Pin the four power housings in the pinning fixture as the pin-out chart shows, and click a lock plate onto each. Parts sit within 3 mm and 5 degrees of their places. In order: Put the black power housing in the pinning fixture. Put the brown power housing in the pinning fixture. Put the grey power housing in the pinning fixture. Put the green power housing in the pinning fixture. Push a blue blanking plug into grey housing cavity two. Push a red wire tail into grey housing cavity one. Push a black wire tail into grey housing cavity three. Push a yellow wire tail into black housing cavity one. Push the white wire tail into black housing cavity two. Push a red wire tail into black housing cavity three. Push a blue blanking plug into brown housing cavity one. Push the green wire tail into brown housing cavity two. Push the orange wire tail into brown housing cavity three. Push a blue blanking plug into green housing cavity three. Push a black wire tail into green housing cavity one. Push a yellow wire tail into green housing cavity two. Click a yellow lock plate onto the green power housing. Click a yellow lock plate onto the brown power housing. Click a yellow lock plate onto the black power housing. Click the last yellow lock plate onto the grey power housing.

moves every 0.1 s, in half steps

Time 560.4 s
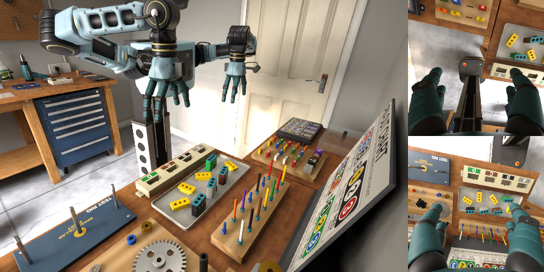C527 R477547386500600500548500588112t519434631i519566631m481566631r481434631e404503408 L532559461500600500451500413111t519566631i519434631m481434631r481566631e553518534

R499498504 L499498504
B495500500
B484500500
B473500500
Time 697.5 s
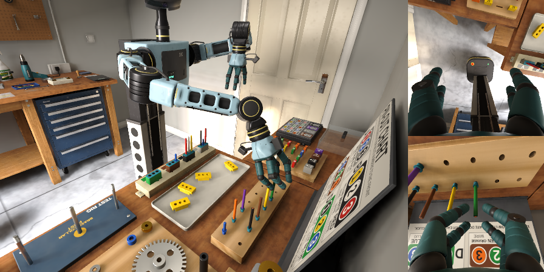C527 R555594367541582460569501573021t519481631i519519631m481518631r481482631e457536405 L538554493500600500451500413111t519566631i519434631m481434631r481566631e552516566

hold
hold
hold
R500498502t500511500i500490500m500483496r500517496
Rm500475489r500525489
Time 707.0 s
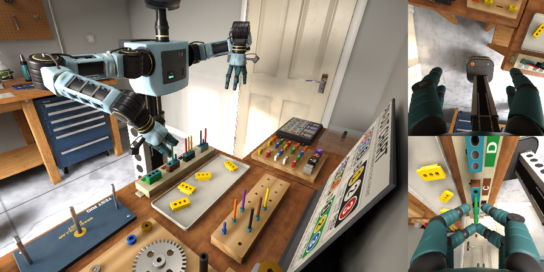C527 R471590405536582544423500564017t519483631i519517631m481505623r481495623e384529414 L538554493500600500451500413111t519566631i519434631m481434631r481566631e552516566

R500524502
Rm500482488
hold
Rr500519487
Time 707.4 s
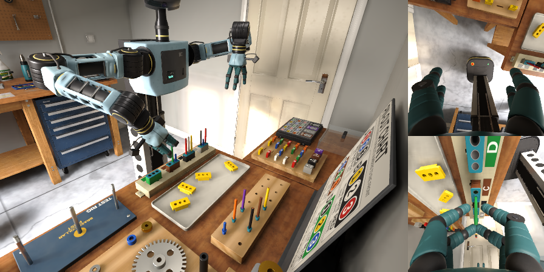C527 R472591406537581545423500564017t519483631i519517631m481505622r481495622e384529413 L538554494500600500451500413111t519566631i519434631m481434631r481566631e552516566

Rr500520485
Rm500481487
R500514500t500498500i500502500m500505506r500497505
R508488490498508502500m500520511r500486509e498508498
R524460475498520502500m500523512r500483510
R556448443498544502500m500522510r500482510
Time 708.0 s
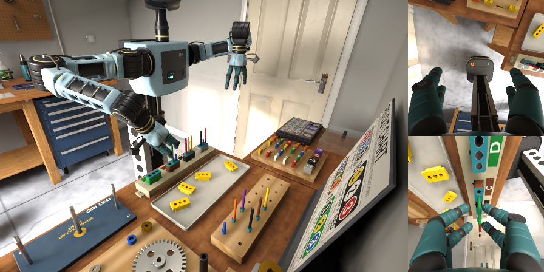C527 R474589403539582542427500568021t519481631i519518631m481522632r481483629e384530413 L538555493500600501451500413111t519566631i519434631m481434631r481566631e552516566

R587446415500566502500m500505502r500493504
R607460395500584500500m500496498r500499500
R621472381500596498500m500493497r500503499
R624480374498600498500m500494498
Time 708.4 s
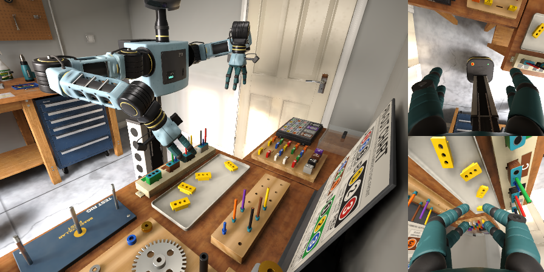C527 R490583386552583522462499592021t519481631i519519631m481521632r481480631e391530408 L538554493500600500451500413111t519566631i519434631m481434631r481566631e552516566

R626482368498602498500r500502500
R626482368498602498500
R625480370497604497500e620506457
R624482374497602497500e633502464
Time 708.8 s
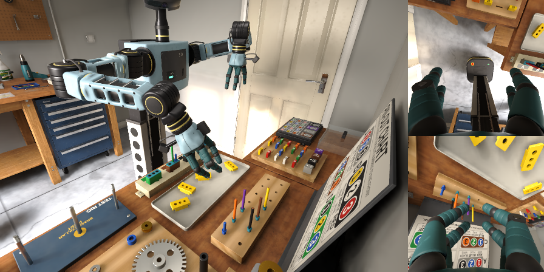C527 R509581364556583493515499599021t519481631i519519631m481519631r481481631e407532401 L538554493500600500451500413111t519566631i519434631m481434631r481566631e552516566

R617490381497596497500e641498474
R591514405497576497500
R561536436496554499500
R532538468496530499500
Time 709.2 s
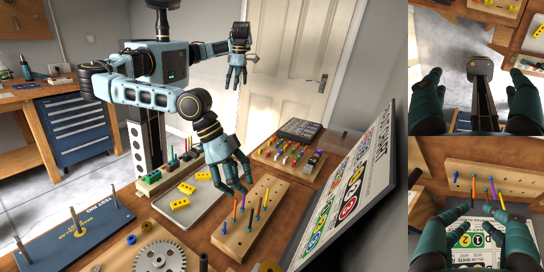C527 R524583349549583472552499586021t519481631i519519631m481519631r481481631e426532398 L538554493500600500451500413111t519566631i519434631m481434631r481566631e552516566

R511524486
hold
hold
hold
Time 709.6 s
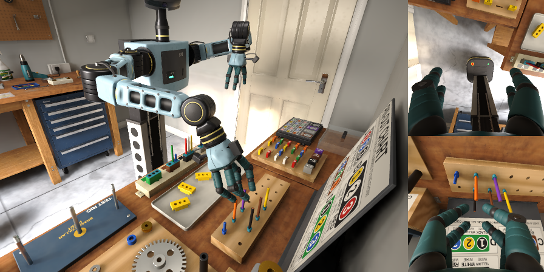C527 R524585348548582469555500584021t519481631i519519631m481519631r481481631e429533398 L538554493500600500451500413111t519566631i519434631m481434631r481566631e552516566

hold
hold
R499514504
R499530506498502500500
